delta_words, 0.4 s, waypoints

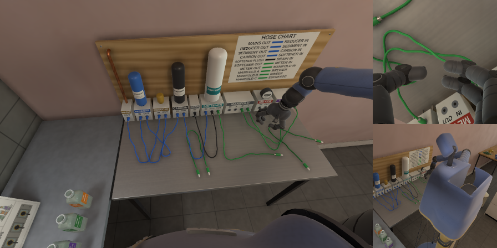R 454 762 609, -8 98 17, -82 -16 56, 25, tips 0 -24 158, 15 23 160, -15 23 160. Base. Head -9 51. Camera 890, 0 78 63, 100 1 0

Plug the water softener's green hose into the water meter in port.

R right 35 down 4 near 76 tipnear 5 cw 35 tipright 2 open 1t500500500i500500500m500500500 B500500500 E500500
